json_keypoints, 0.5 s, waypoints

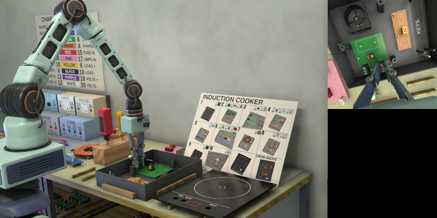R 437 -76 47, 0 0 -100, -100 0 0, 17. Base. Camera -723 -1324 613, 71 67 -21, 67 -74 -7
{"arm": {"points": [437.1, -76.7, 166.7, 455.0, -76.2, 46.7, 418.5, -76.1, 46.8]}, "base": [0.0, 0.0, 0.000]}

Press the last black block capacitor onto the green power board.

{"arm": {"points": [436.9, -77.6, 159.8, 450.9, -77.1, 39.8, 422.2, -77.0, 39.9]}}
